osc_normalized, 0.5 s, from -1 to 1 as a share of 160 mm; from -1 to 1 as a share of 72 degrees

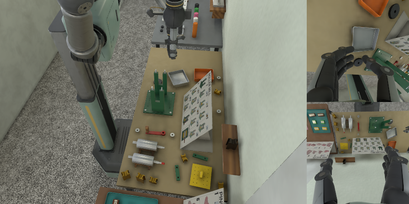R 427 -230 722, 0 0 -100, 0 100 0, 126, tips 0 -75 145, 23 74 147, 0 74 147, -23 74 147. L 417 345 163, 11 -33 -94, 33 -88 35, 19, tips 0 19 144, 23 -18 146, 0 -18 146, -23 -18 146. Base. Camera 445 -962 1277, -9 61 -78, 99 9 -5

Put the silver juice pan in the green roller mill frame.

[0.000, 0.000, 0.000, 0.000, 0.000, 0.000, -1.00, 0.000, 0.000, 0.000, 0.000, 0.000, 0.000, 0.000, 0.000, 0.000, 0.000, 0.000, 0.000, 0.012, -0.006, -0.415, 0.000, 0.000, 0.000, 0.68, 0.000, 0.000, 0.000, 0.000, 0.000, 0.000, 0.000, 0.000, 0.000, 0.000, 0.000, 0.000, 0.000, 0.000, 0.000]
